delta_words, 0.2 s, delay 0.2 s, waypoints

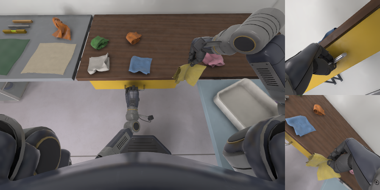R 206 372 341, 0 100 0, -20 0 98, 0, tips 17 37 124, 21 50 125, 5 46 125, -12 47 122, -28 49 109. L -42 639 360, 0 54 84, 0 84 -54, 0, tips 14 -44 123, 19 -52 124, 4 -48 123, -12 -49 122, -28 -59 109. Base. Head 0 63. Camera 1343, 0 89 45, 100 0 0

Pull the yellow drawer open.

R up 1 near 1 tipnear 1 open 1t504537480i497477488m499490494r500500500l500501500 L right 1 up 2 near 14 tipaway 0t507465479i501517491m501506497r501505497l501503499 B500500500 E500500
